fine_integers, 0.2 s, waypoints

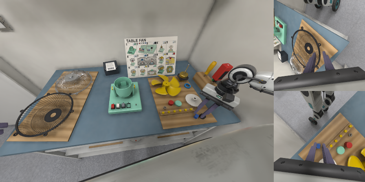R 275 -418 67, -8 16 -98, 88 48 1, 25. L 446 549 99, 27 -47 -84, -41 73 -54, 29. Base. Head -15 50. Camera 144 -21 535, 62 -17 -76, -27 -96 0
27533,-41829,6719,-15295,-25718,-1459,2471,44593,54872,9926,-7334,27834,-8233,2949,0,0,0,-2699,8690

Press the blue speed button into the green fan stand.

27380,-42345,6714,-15260,-25713,-1282,2471,44612,54891,9854,-7332,27844,-8222,2949,9,1,0,-2682,8682
